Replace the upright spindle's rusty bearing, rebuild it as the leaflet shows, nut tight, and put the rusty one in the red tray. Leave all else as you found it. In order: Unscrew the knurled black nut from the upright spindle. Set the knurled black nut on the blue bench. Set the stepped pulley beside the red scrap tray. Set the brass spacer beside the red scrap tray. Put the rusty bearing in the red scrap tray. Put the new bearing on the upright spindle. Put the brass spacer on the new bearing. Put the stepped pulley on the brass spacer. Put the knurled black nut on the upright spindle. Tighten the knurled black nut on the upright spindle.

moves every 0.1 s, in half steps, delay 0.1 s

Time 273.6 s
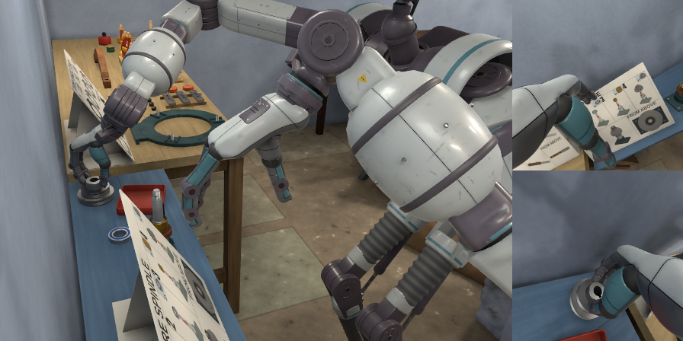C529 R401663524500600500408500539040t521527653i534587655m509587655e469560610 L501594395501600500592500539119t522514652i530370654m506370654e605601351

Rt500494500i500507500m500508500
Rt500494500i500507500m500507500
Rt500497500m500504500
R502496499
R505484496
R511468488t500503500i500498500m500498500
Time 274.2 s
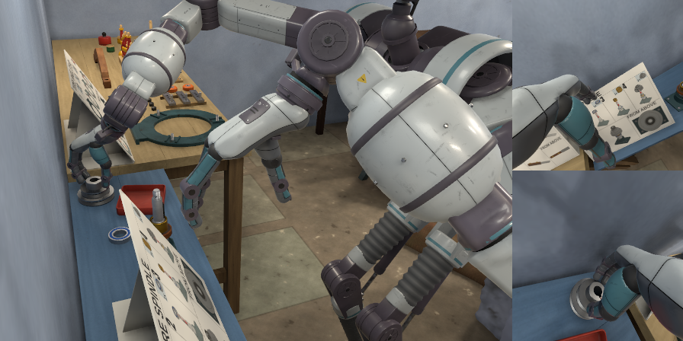C529 R401663524500600500408500539053t521521653i534594655m509594655e469560610 L501594395501600500592500539119t522514652i530370654m506370654e605601351

R525452470t500505500
R541444450t501510499i500495499m500496499
R554442437t500501500i500499500m500499500e495464470
R560444429t500498500e493462461
R561446427e492464454
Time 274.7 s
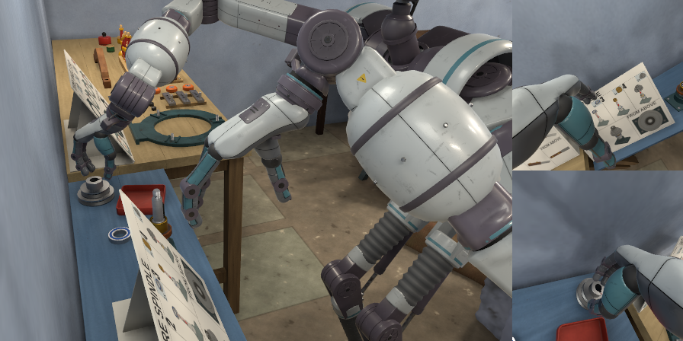C529 R409651515500600500408500539042t522528653i534591654m509591654e469555607 L501594396501600500592499539119t522514652i530370654m506370654e605601351

R563446426e490470450
R561448427t500499500e492468448
R560446426e494464444
R562446425e494468441
R563446426e497464439
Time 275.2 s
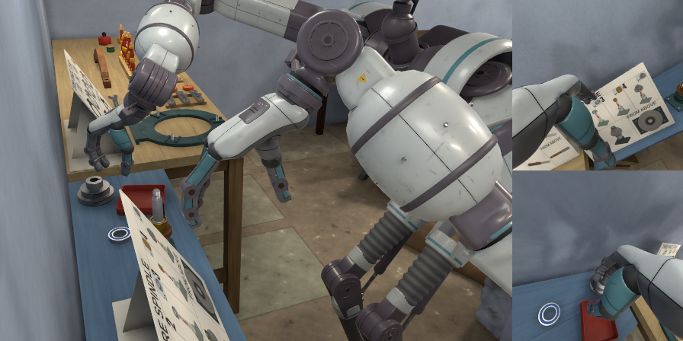C529 R425637497500600500408500539047t521524653i534592655m509592655e467546594 L501594396501600500592499539119t522514652i530370654m506370654e606601351

R563446426
R563450426
R563456423
R566462423
R566472423e504476422
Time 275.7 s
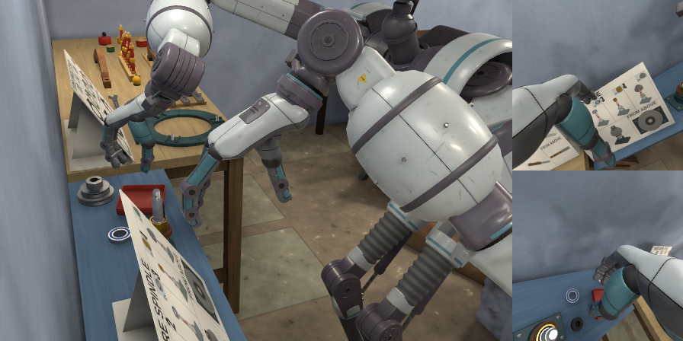C529 R441623477500600500408500539047t521524653i534592655m509592655e467538577 L501594396501600500592499539119t522514652i530370654m506370654e606601351

R564482428e505480421
R550502442
R535524461500498500500
R515554481
R503576495
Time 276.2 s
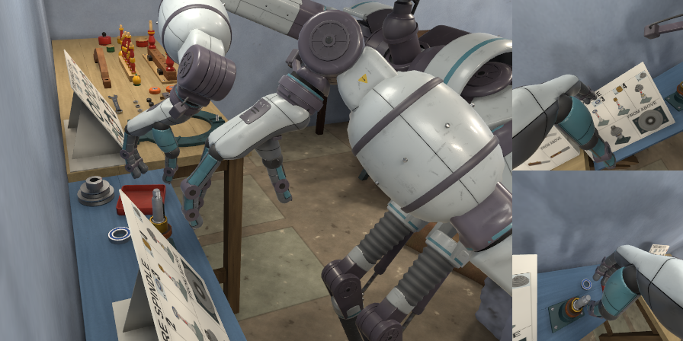C529 R456621461500600500408500539047t521524653i534592655m509592655e467535559 L501594395501600500592500539119t522514652i530370654m506370654e606601351

R500588500
R500586500
R500574500e491538484
R500558500e495524486
R500540500e496520490
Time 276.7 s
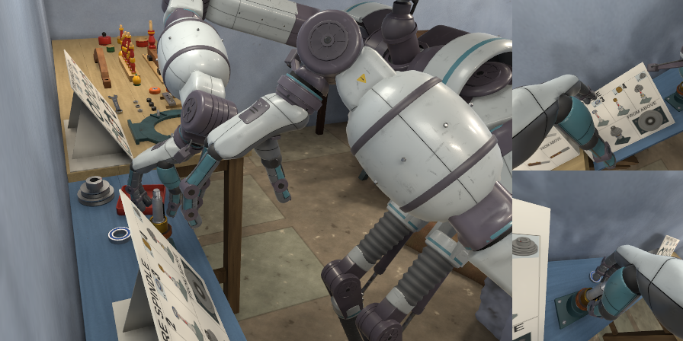C529 R457642460500600500408500539047t521524653i534592655m509592655e464546554 L501594395501600500592500539119t522514652i530370654m506370654e606601351

R501528502t500501500i500498500m500498500e496516498
R500516500t500505500i500494500m500495500
R500506500t500508500i500491500m500491500
R500502500t500510500i500495500m500495500
Rt500503500i500494500m500495500
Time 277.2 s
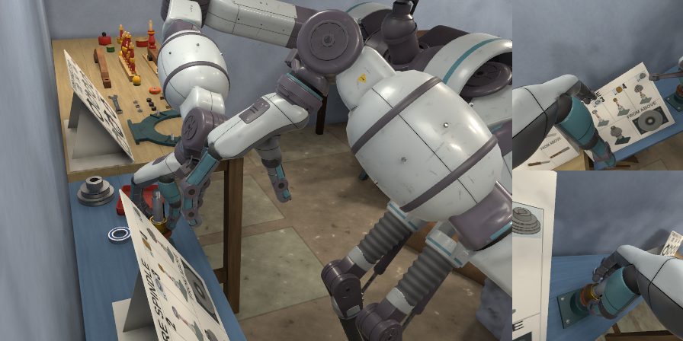C529 R457649460500600500408500539038t522528653i534586655m509587655e463549553 L501594396501600500592500539119t522514652i530370654m506370654e606601351

Rt500504499i500497499m500497499
Rt502518495i499490497m500490496
Rt503532489i498485495m499485494
R500500500t504536487i498484495m499484493
Rt504536487i497483495m499483493
Ri497482495
R498496501t503534488i497483495
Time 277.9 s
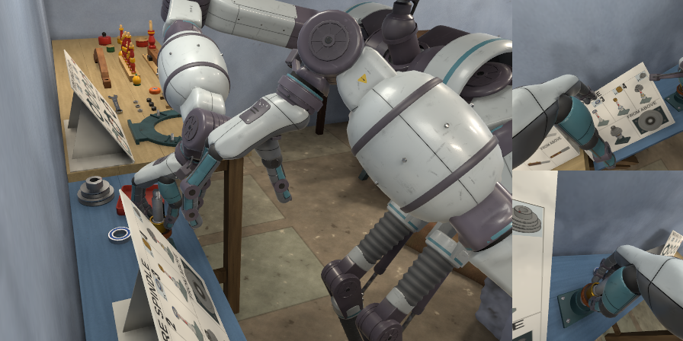C529 R457649460500600500408500539028t522534652i534581654m508582654e463549553 L501594395501600500592500539119t522514652i530370654m506370654e606601351

R498484501t503532489i498484495m500484494
R498468501t502529491i498486496m500486495
R500446500t502526492i498487497m500487496
R500428500t502524493i498489497m499488496
R500416500t502522494i498489497m500489496
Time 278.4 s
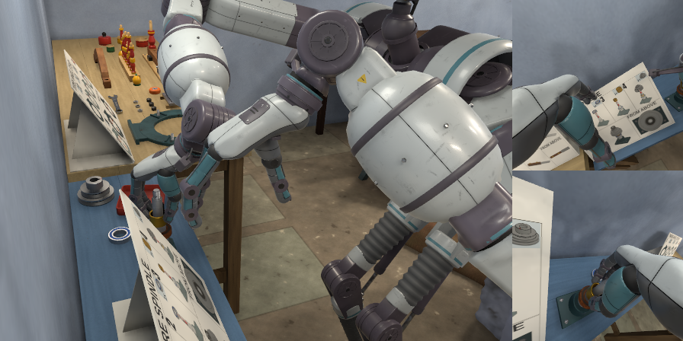C529 R457643460500600500408500539028t522533653i534581654m509582654e464546554 L501594395501600500592499539119t522514652i530370654m506370654e606601351

R498412501t501520495i498490497m500490496
R498414504t501519495i498491497e516450515
R492424507t502518495
R475448520m500491497
R454476535t502521494i499490497m499490496
